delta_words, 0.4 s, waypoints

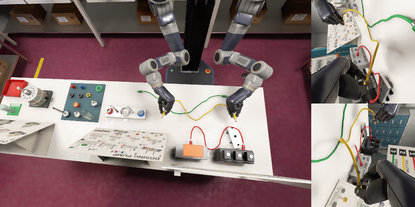R -43 829 242, -24 62 -75, 96 1 -30, 2, tips 20 34 124, 18 57 126, 6 45 62, -10 43 56, -22 42 51. L 306 855 226, 9 62 -78, 99 0 11, 1, tips 17 -35 125, 16 -58 127, 7 -45 62, -10 -43 55, -22 -42 51. Base. Camera 1810, -10 94 33, 99 10 0

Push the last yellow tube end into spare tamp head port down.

R right 64 down 34 near 64 ccw 10 close 2t500520493i502481492m500500501r500500500l501500500 L left 8 down 17 near 66 cw 9 tipleft 1 close 1t503479492i503521491m500500501r500500500l501501501 B500500500
